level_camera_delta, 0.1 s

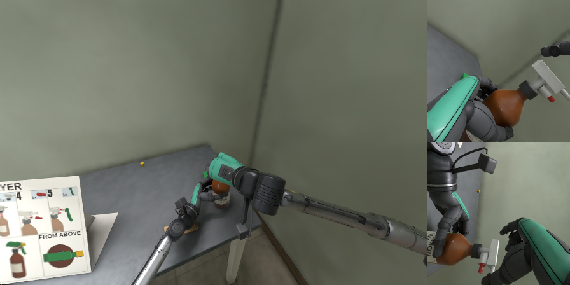R 30 355 357, 14 61 78, -94 -17 30, 61, tips 15 -5 124, 15 99 125, 6 44 75, -10 40 66, -21 39 60. L 25 476 387, 93 8 36, 36 0 -93, 66, tips 15 -7 124, 21 -88 125, 4 -88 125, -13 -89 122, -27 -84 110. Base. Camera 1444, 0 56 83, 100 0 0

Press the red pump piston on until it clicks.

R500500501500500500500t500500500m500500500l500500500 L500500500500500500485t500460491i500522498m500512498r501506500l501501500 B500500500
